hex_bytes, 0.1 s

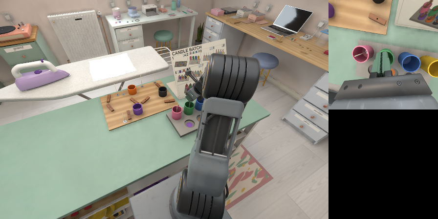R 137 558 588, -33 89 32, 71 0 71, 2. Base. Head -26 48. Camera 687, 0 74 67, 100 0 0

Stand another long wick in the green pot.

7D57FE852800800800FFF800800800800800
